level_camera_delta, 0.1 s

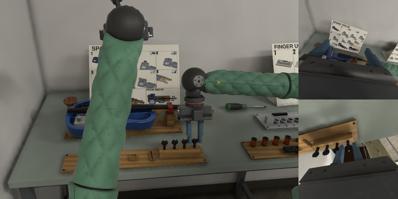R 167 581 784, 4 94 -34, 99 0 11, 26. L -63 220 798, -7 36 93, 99 -6 9, 110. Base. Camera 1503, 1 47 88, 100 -1 0

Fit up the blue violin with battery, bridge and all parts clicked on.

R499500500499500501474 B500500500
